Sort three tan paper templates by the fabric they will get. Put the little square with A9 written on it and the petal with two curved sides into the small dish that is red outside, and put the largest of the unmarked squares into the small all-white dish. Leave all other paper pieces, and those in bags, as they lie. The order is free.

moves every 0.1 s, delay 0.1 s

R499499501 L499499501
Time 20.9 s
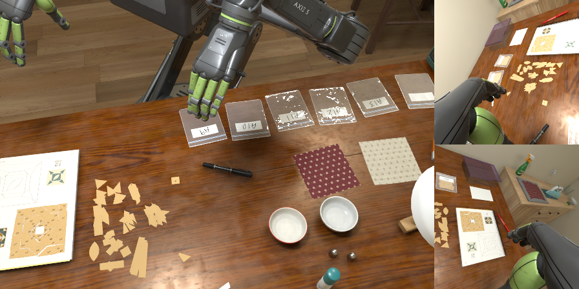C556 R419634399500600501444500417096t515488623i521606624m504606625r487607622l472604602e377601472 L501650382500600500555500584096t515512623i521394624m504394625r487393622l472396602e570649417

R499498501 L499497501
R500494501e501494499 L500493501e500496500
R500488501e501488499 L500487501e500490500
R499482501e501482499 L499482501e500485500
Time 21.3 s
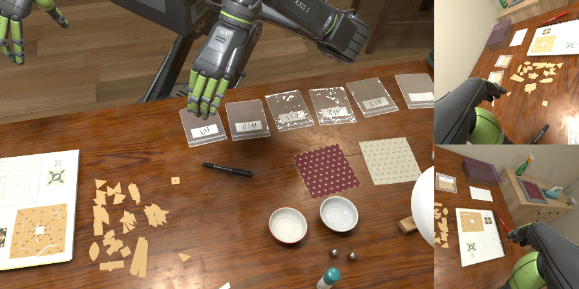C556 R419633399500600501444501417096t515488623i521606624m504606625r487607622l472604602e377600472 L501648382500600500555500584096t515512623i521394624m504394625r487393622l472396602e570648417

R499478501e501479500 L499478501e500480500
R499474501e502477500 L499474501e500476500
R500473502e503478500 L499473501e500476500
R500478502e502480499 L500477501e500481500
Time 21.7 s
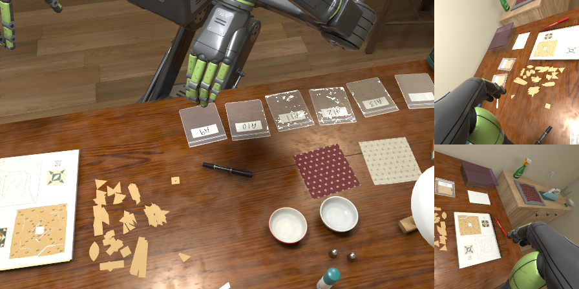C556 R419622399500600501444501417096t515488623i521606624m504606625r487607622l472604602e377591472 L500638382500600500555500584096t515512623i521394624m504394625r487393622l472396602e570638417

R499480501e501481499 L500480502e500483500
R499480501e501480499 L499480501e500482500
R499478501e501479499 L499479501e500481500
R499478501e501479499 L500478501e500480500
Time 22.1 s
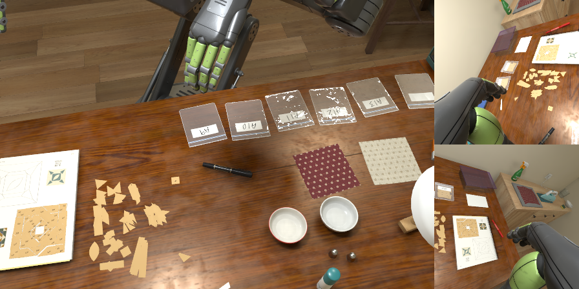C556 R419613399500600501444501417096t515488623i521606624m504606625r487607622l472604602e378582472 L500629382500600500555500584096t515512623i521394624m504394625r487393622l472396602e570629417

R499478502e501479499 L500478502e500480500
R500479502e501479500 L499478502e500480500
R500479502e501479499 L499478502e500481500
R500478502e501479499 L500478501e500480500
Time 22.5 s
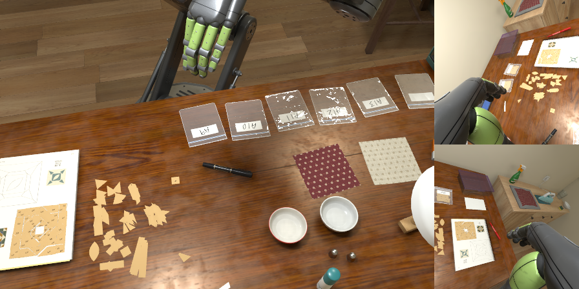C556 R419604399500600501444501417096t515488623i521606624m504606625r487607622l472604602e378573472 L500619382500600500555500584096t515512623i521394624m504394625r487393622l472396602e570620417

R500477501e502479499 L500477501e500480500
R499478501e502479499 L500478502e500481500
R499479502e501479499 L500479502e500482500
R500479502e500479499 L499479502e500481500
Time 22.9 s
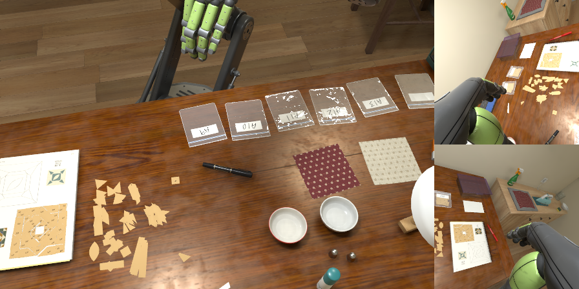C556 R419595399500600501444501417096t515488623i521606624m504606625r487607622l472604602e378564472 L501610382500600500555500584096t515512623i521394624m504394625r487393622l472396602e570610417

R500482502e500480499 L499481502e500483501
R500486502e499483499 L500486502e501487501
R499492502e500490499 L500491501
hold
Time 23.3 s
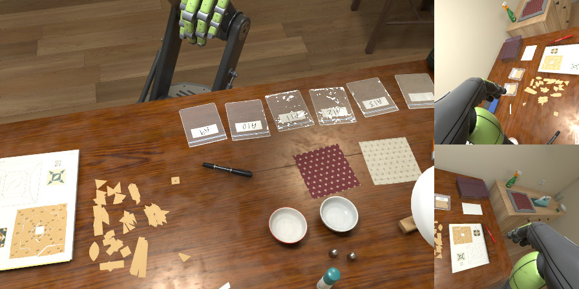C556 R419588399500600501444500417096t515488623i521606624m504606625r487607622l472604602e377555472 L500603382500600500555500584096t515512623i521394624m504394625r487393622l472396602e570603417

hold
hold
hold
R500498502
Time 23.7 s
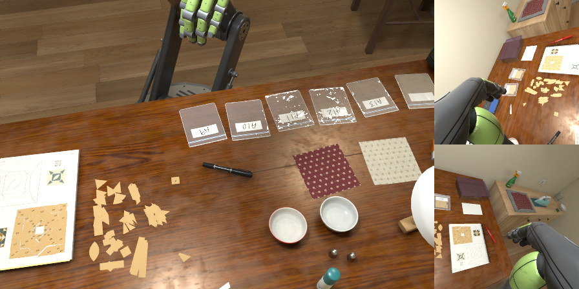C556 R419588399500600501444501417096t515488623i521606624m504606625r487607622l472604602e377554472 L501603382500600500555500584096t515512623i521394624m504394625r487393622l472396602e570602417

Lt502499500i500499499
Lt527482502i501494497m500494499r500498500
Lt554452492i503477488m500480496r499489496l498497498
Lt555425473i504470481m500467488r497476488l495493495
Lt523413456i504474480m500467484r496474484l491486489
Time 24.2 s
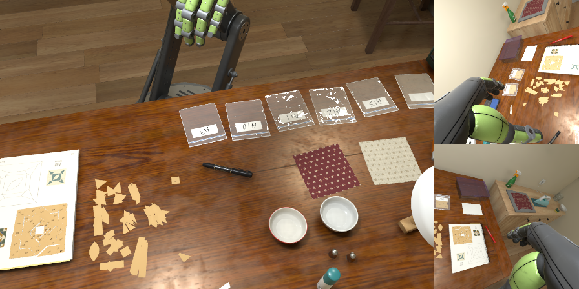C556 R419588399500600501444501417096t515488623i521606624m504606625r487607622l472604602e377554472 L500603382500600500555500584087t559481621i523379617m504379623r487385619l471395602e570602417

Lt487430460m500479486r496475481l491485486
Lt477461477m500490491l493489489
Lt484486493i501500499m501495494
Lt495500504i501506506m500514510r500504504l499498498
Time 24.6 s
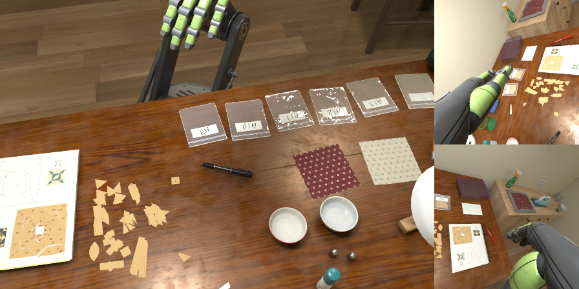C556 R419588399500600501444501417096t515488623i521606624m504606625r487607622l472604602e377554472 L500603382500600500555500584029t561399576i526359600m504351606r482356599l461381590e570602417

Lt494509512i502515512m500564521r502543523l501515511
Lt487516516i502519515m501602491r506592507l509558513
Lt477520513i502521513m501586448r507596459l516580483
Lt478510504i501514508m502542444r505557441l514559453
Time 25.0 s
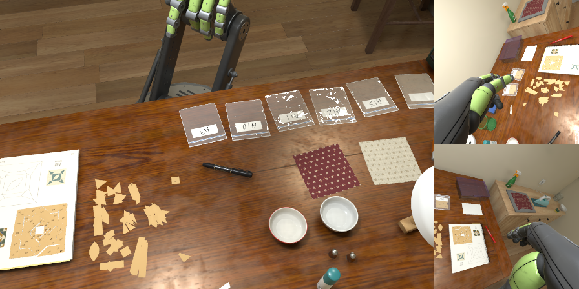C556 R419588399500600501444501417096t515488623i521606624m504606625r487607622l472604602e377554472 L500603382500600500555500584000t553413592i529377615m504440613r487431617l467423606e570602417

Lt484506501m500507470l510522458
Lt493507497i500505502l503501481
Lt502508499m500499495r500499494l501500494
L499503502t501502499m500499495r500500498
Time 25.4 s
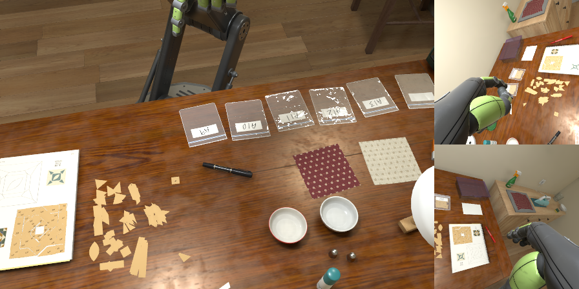C556 R419588399500600501444501417096t515488623i521606624m504606625r487607622l472604602e377554472 L500603382500600500555500584000t532418594i529389621m505461568r490464562l478464558e570602417

L499513501499501500500t500503500r500500498l500500498
L498525500499503501500m500500499r500499499
L497538498499504501500r500499499l500499499
L497547497498504501500r500499499
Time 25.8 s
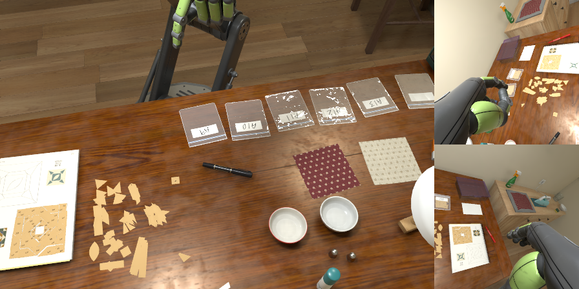C556 R419588399500600501444501417096t515488623i521606624m504606625r487607622l472604602e377554472 L500611381499600499557501582000t533422594i529390621m505460564r490463559l478464555e570608418

L496549497498505501500
L496549498498505501500
L496549498498505501500
L496549498498505502500
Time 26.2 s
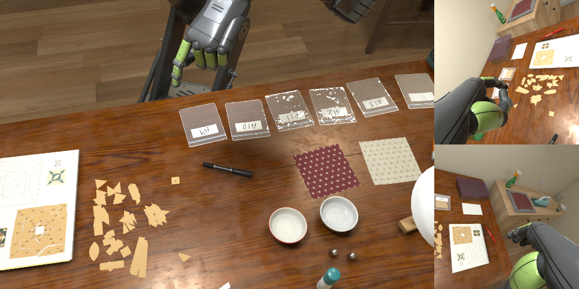C556 R419588399500600501444501417096t515488623i521606624m504606625r487607622l472604602e377554472 L498634379498600497563504578000t533422594i529390621m505460564r490462559l478463555e570627425

L496549498498504502500
L496549497498504501500
L497549497498505501500
L497549497498504501500
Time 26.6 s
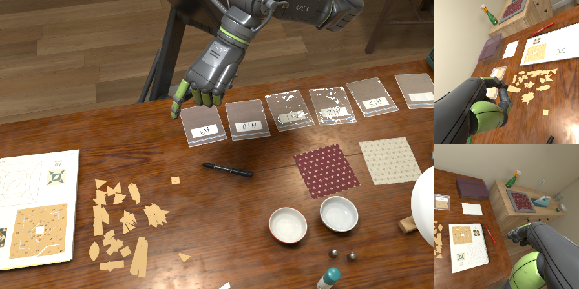C556 R419587399500600501444501417096t515488623i521606624m504606625r487607622l472604602e377554472 L497656377496600495568507573000t533422594i529390621m505460564r490462559l478463555e569641437

L497549497498504501500
L497549497498504501500
L497549497498504502500
L497548497498505502500
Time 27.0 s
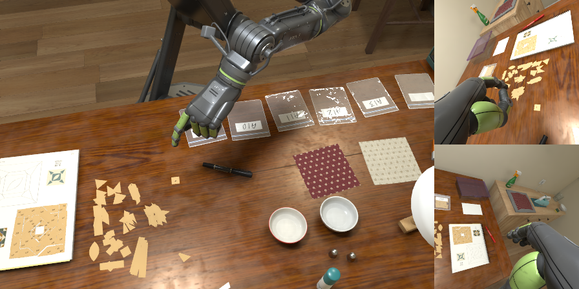C556 R419588399500600501444501417096t515488623i521606624m504606625r487607622l472604602e377554472 L495679375494600493573509568000t533422594i529390621m505460564r490462559l478463555e566650446

L497548497498505501500
L497547498498504501500
L498542498498503501500
L499534499
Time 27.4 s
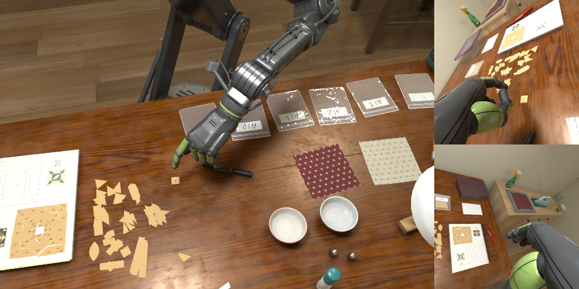C556 R419588399500600501444501417096t515488623i521606624m504606625r487607622l472604602e377554472 L494700373491599492577512563000t533422594i529390621m505460564r490462559l478463555e563655451

L499523500
L499513501499500500500
L500505501
hold
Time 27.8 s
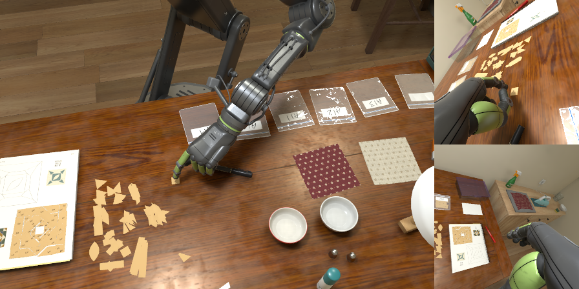C556 R419588399500600501444501417096t515488623i521606624m504606625r487607622l472604602e377554472 L493710372491599491578513562000t533422594i529390621m505460564r490462559l478463555e560658452

hold
hold
hold
L500498502
L500497502
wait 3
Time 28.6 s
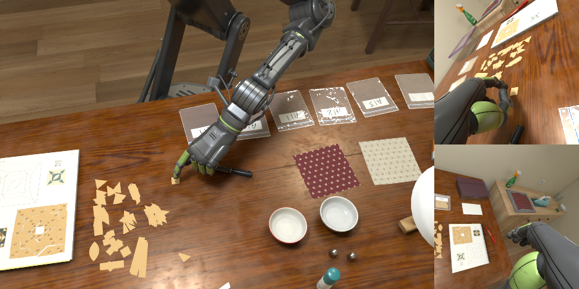C556 R419588399500600501444501417096t515488623i521606624m504606625r487607622l472604602e377554472 L493710373491599491578513562000t533422594i529390621m505460564r490462559l478463555e560658452

L499499502
L498501502
L498503502
L498504502
L498504503
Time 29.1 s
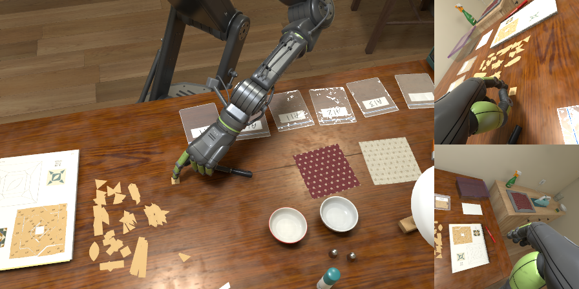C556 R419588399500600501444501417096t515488623i521606624m504606625r487607622l472604602e377554472 L493711373491599491578513562000t533422594i529390621m505460564r490462559l478463555e560658452

L499504503
L499504502
L499504501
L499503501
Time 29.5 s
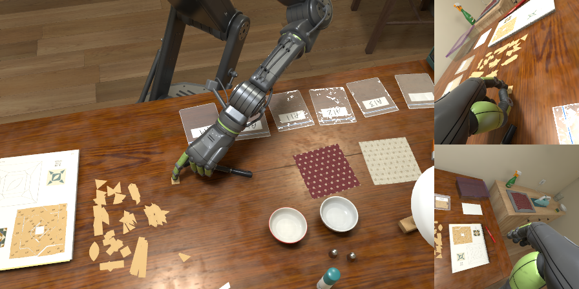C556 R419588399500600501444501417096t515488623i521606624m504606625r487607622l472604602e377554472 L492713374491599491578513562000t533422594i529390621m505460564r490462559l478463555e559659453

L500502501
L500502501
L500502501
L500502501
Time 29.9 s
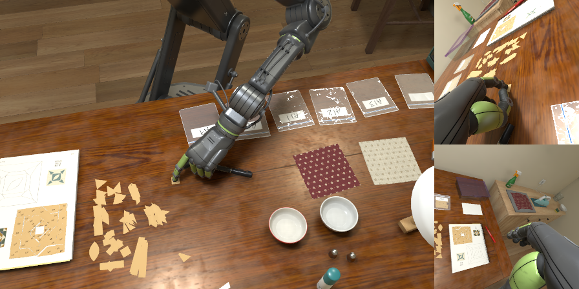C556 R419588399500600501444501417096t515488623i521606624m504606625r487607622l472604602e377554472 L492715373491599491578513562000t533422594i529390621m505460564r490462559l478463555e559659453

L500498501
Li499501501
L499499501
hold
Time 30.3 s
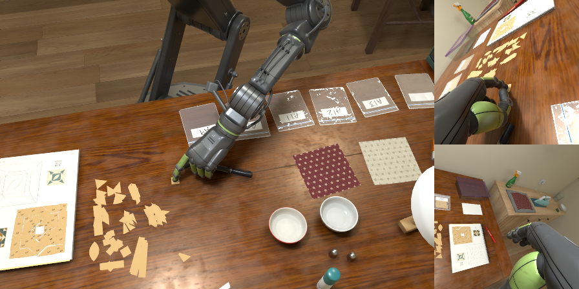C556 R419588399500600501444501417096t515488623i521606624m504606625r487607622l472604602e377554472 L492715373490599491578513562000t533422594i529390621m505460564r490462559l478463555e559659453

hold
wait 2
L500501501
L499502502i501501500
L496501505500502500500
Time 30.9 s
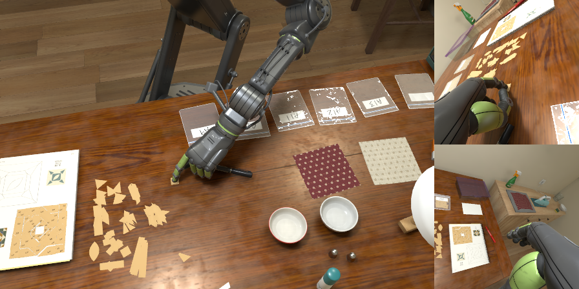C556 R419588399500600501444501417096t515488623i521606624m504606625r487607622l472604602e377554472 L492715373490599490577514562000t533422594i528389621m505460564r490462559l478463555e558659453

L492501510501504499500
L489500515501505499500
L485501519501507499500i500503501
L481501524501509500500
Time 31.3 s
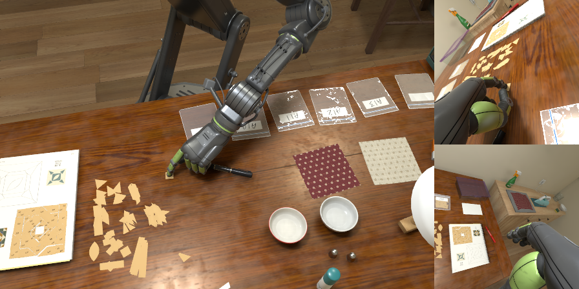C556 R419588399500600501444501417096t515488623i521606624m504606625r487607622l472604602e377554472 L488715378490599491581514557000t533422594i529388621m505460564r490462559l478463555e559659453

L478501527502511500500i501504501
L476501529502512499500
L476501530502512499500
L475501530502512500500i501504502
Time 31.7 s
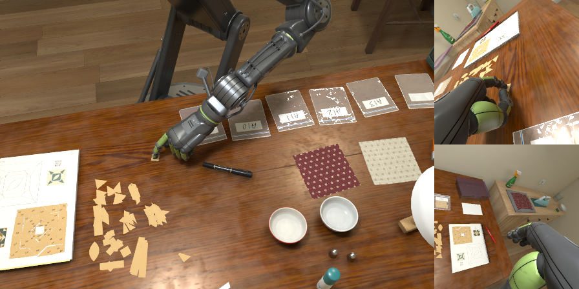C556 R419588399500600501444501417096t515488623i521606624m504606625r487607622l472604602e377554472 L478715389488599494589513544000t533422594i529389620m505460564r490462559l478463555e558660453

L475501529501512500500
L475501529501512499500
L475501530502512499500
L474501530502512499500
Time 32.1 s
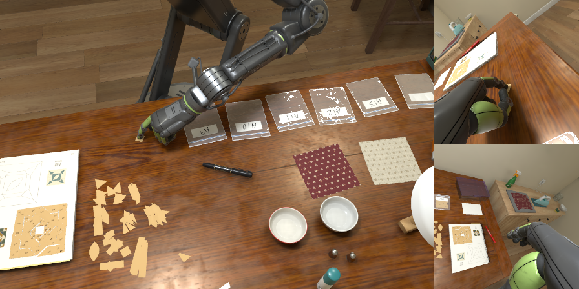C556 R419588399500600501444501417096t515488623i521606624m504606625r487607622l472604602e377554472 L467715400487599498595513528000t533422594i529390621m505460564r490462559l478463555e557661452

L474501529501512499500
L475501529501512499500i500504502
L478501527501511499500
L482501524501509499500
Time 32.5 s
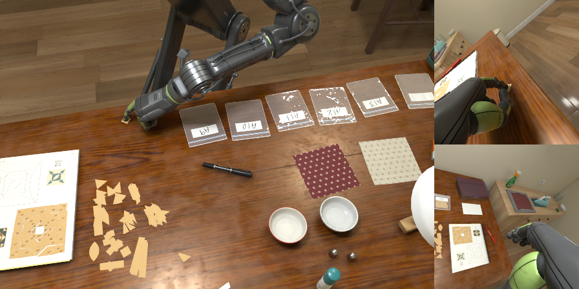C556 R419588399500600501444501417096t515488623i521606624m504606625r487607622l472604602e377554472 L456715412486599502598514512000t533422594i529390622m505460564r490462559l478463555e552664450

L487501520501506499500
L491501516i500503501
L495501511
L498501507i500503500
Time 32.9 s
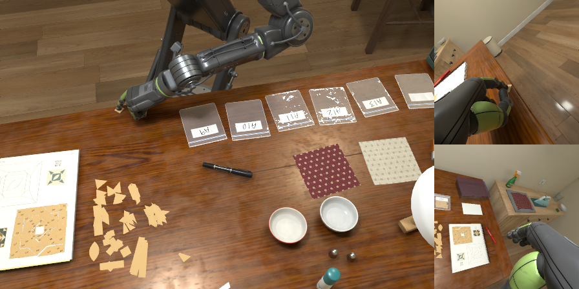C556 R419588399500600501444501417096t515488623i521606624m504606625r487607622l472604602e377554472 L451715419486599503599514505000t533422594i529391622m505460564r490462559l478463555e549667450

Li501502500
hold
hold
L500496501
L501490499i500501500
